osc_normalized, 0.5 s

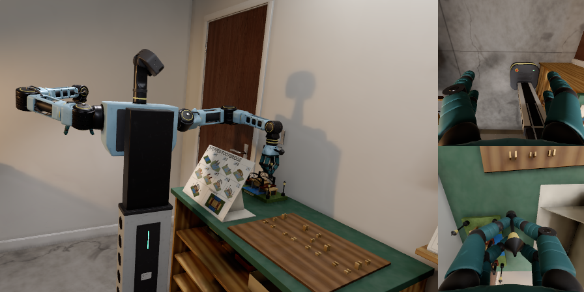R -219 -589 197, -1 0 -100, 1 100 0, 0, tips 18 -7 131, 19 9 131, -19 6 130, -19 -5 130. L 449 207 280, 0 0 -100, 0 -100 0, 112, tips 19 66 131, 19 -66 131, -19 -66 131, -19 66 131. Base. Camera -1324 402 567, 84 -52 -18, -51 -85 9

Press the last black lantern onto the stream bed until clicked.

[0.663, -0.324, -0.048, 0.000, 0.000, 0.000, 1.00, 0.000, 0.000, 0.000, 0.000, 0.000, 0.000, 0.000, 0.000, 0.000, 0.000, 0.000, 0.000, 0.004, 0.000, -0.002, 0.000, 0.000, 0.000, -1.00, 0.000, 0.000, 0.000, 0.000, 0.000, 0.000, 0.000, 0.000, 0.000, 0.000, 0.000, 0.000, 0.000, 0.000, 0.000]
